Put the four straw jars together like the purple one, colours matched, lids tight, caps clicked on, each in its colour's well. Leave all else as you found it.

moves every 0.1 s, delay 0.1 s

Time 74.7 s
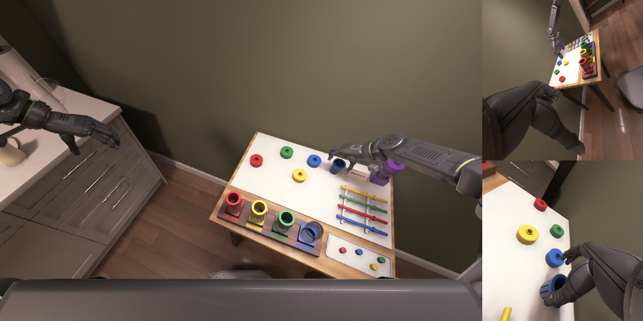C555 R600655355500600500432500573066t512500605i520579606m505579605r492534555l482533550e615570277 L402598326499600500404499473081t513510603i518411604m503410605r489410602l476412586e373544250 E500555

R510504509501503500500
hold
hold
hold
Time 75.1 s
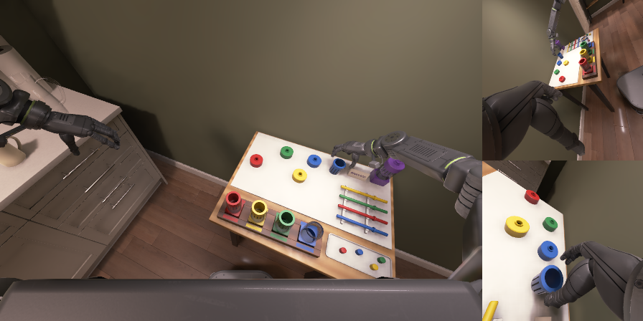C555 R604656359500600500435500576066t512500605i520579606m505579605r492534555l482533550e611573280 L402598326499600500404499473081t513510603i518411604m503410605r489410602l476412586e373544250 E500555

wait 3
R499499498
R499498498
hold
hold
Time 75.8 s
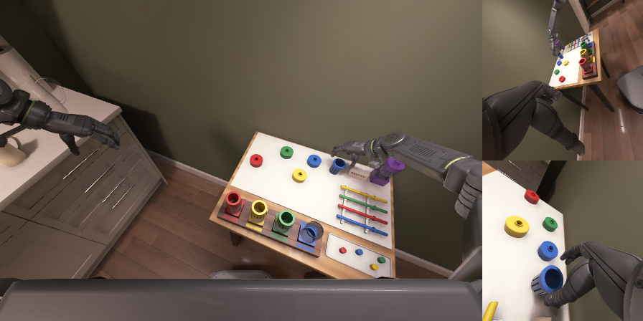C555 R604656359500600500435499576066t512500605i520579606m505579605r492534555l482533550e611573280 L402598326499600500404499473081t513510603i518411604m503410605r489410602l476412586e373544250 E500555

hold
R500506499t500502500i500499500m500497500
R500513500499500499500t500504500i500497500m500495500
R499517500
R499516499t500504500i500497500m500495500
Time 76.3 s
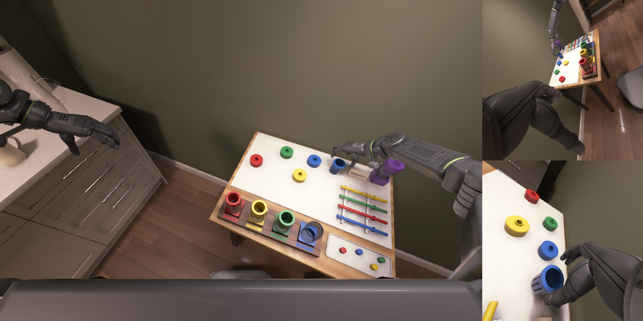C555 R604657359500600500435500576063t512501605i520578606m505576605r492534555l482533550e610574281 L402598326499600500404499473081t513510603i518411604m503410605r489410602l476412586e373544250 E500555

R500511499t500504500i500497500m501495500
Rt500504500i500497500m501495500
Rt500504500i500496500m500495500
Rt500504500m500495500
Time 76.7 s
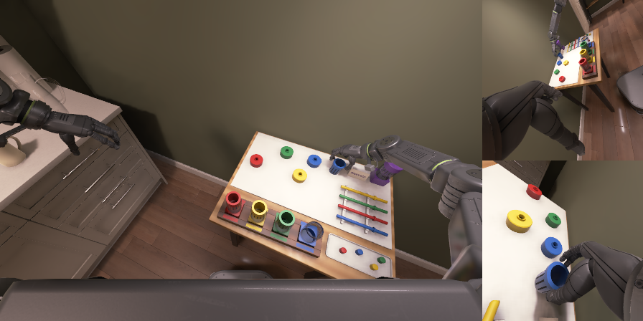C555 R604661359500600499435501576055t512505605i520575606m505571605r492534555l482533550e608578282 L402598326499600500404499473081t513510603i518411604m503410605r489410602l476412586e373544250 E500555

Rt500504500i500496500m500495500
Rt500499500i500496500m500498500
Ri500496500m500500499
Ri500496500
Ri500495500
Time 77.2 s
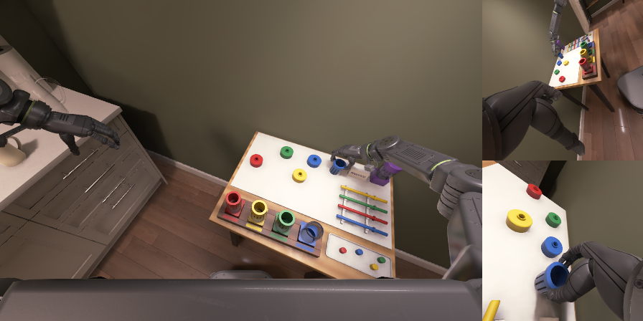C555 R604662359501600499435501576048t513507605i520569606m505567606r492534555l482533550e607578282 L402598326499600500404499473081t513510603i518411604m503410605r489410602l476412586e373544250 E500555

Ri500495500
R500497498i500499500
R499486497501497500500t501510499i500497499m500497500r500500499
R496475493501494500500t501519498i500493499m500492499r500500498l500500498
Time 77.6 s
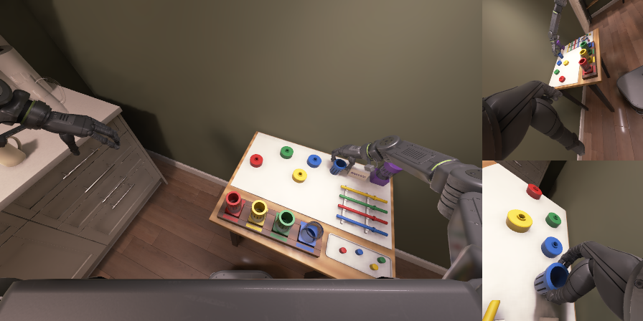C555 R604662359501600499435501576048t512506605i520565606m505567605r492534555l482533550e608578282 L402598326499600500404499473081t513510603i518411604m503410605r489410602l476412586e373544250 E500555

R487468478500486500500t502525496i499489498m500490498
R476467461500479500500t501522497i499488498r500500497
R467469447500471500500t501523496i498486497m499487497l501500498
R462471440500465501500r500500498
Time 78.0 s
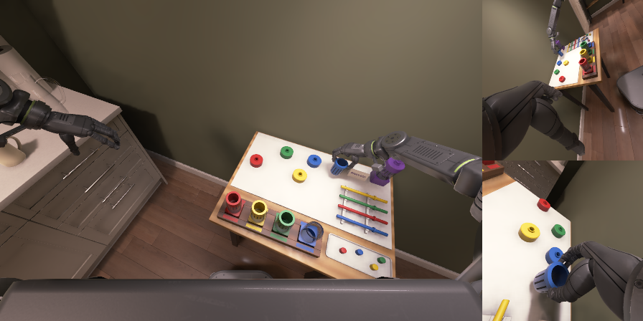C555 R601654354501600500427501568043t513510604i520565605m506566605r492534553l482533548e614571277 L402598326499600500404499473081t513510603i518411604m503410605r489410602l476412586e373544250 E500555

R460473437499461501500r500500498l501500498
R460473438499458501500t502524496i499487498r500500498l500500498
R460474437499456500500
R460474437499454500500m500489497r500500498l500500498
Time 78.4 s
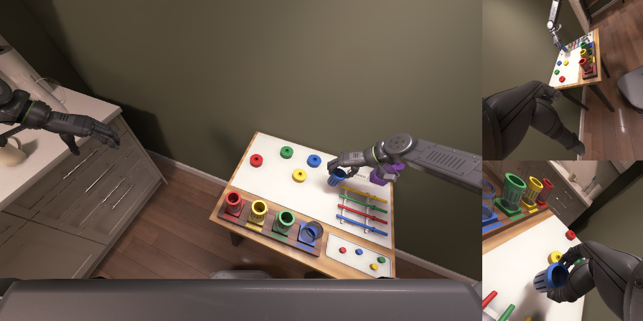C555 R589645336501600501407501536043t512509605i520565605m505565605r492533551l483533546e622564267 L402598326499600500404499473081t513510603i518411604m503410605r489410602l476412586e373544250 E500555

R460474437499454500500
R460474437499455500500
R461474437499456500500
R461474437499458500500r500501499l500501499
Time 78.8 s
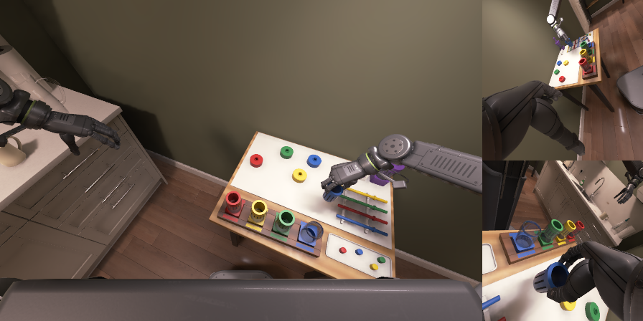C555 R575637315502600501401502483043t513509605i520564605m505565605r492533549l482533544e625561261 L402598326499600500404499473081t513510603i518411604m503410605r489410602l476412586e373544250 E500555

R461474437499461500500e502492497
R462476439499465500500
R468486447499473501500
R475496458499481501500t501524496r499501499l500501500
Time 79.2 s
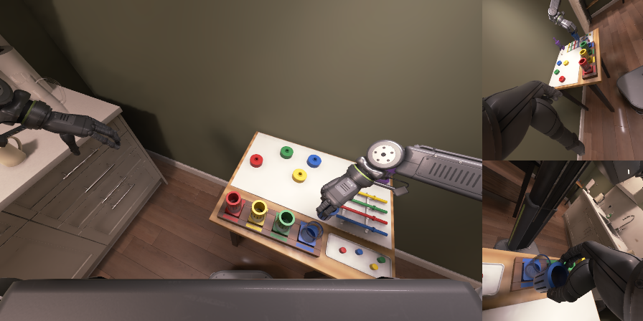C555 R563629296502600502416502445043t513509605i520564605m505565605r492534548l482534543e626559259 L402598327499600500404499473081t513510603i518411604m503410605r489410602l476412586e373544250 E500555

R484502473499489501500
hold
R497502494499498500500
hold
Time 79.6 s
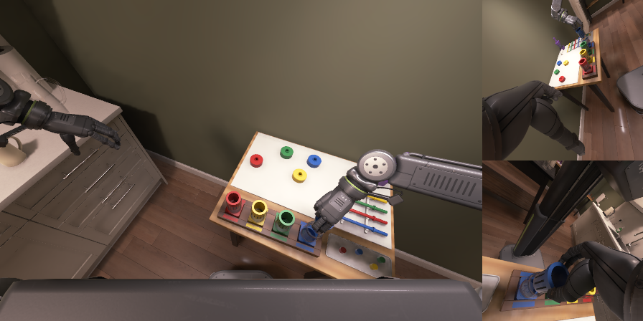C555 R558629288501600502424502435043t513509605i520564605m505565605r491535547l482535543e626559260 L402598327499600500404499473081t513510603i518411604m503410605r489410602l476412586e373544250 E500555

R500500498
hold
R500500498500500501500
R500503498503500503500
R501507497505500505500
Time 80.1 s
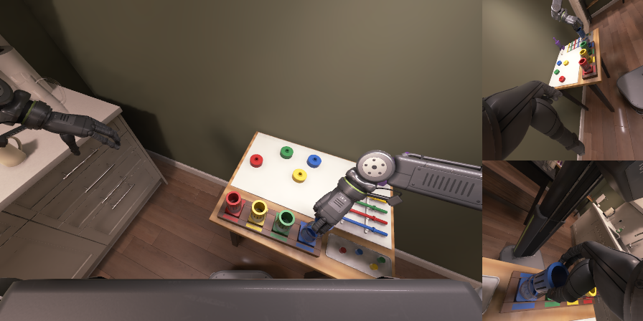C555 R558629288501600501424501435043t513509605i520564605m505565605r491535547l482535543e626559260 L402598327499600500404499473081t513510603i518411604m503410605r489410602l476412586e373544250 E500555

R501515497505500505500
R501524497
R501531498
R500535499
